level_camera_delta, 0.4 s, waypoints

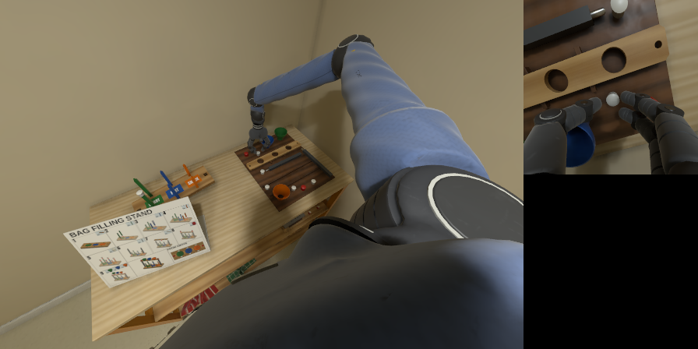R -20 808 807, 1 100 0, -99 1 -17, 29, tips 0 -27 176, 15 25 178, -15 25 178. Base. Head -31 53. Camera 866, 0 80 60, 100 0 0

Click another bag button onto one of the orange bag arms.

R500525501501499501501t500500500i500500500m500499500 B500500500
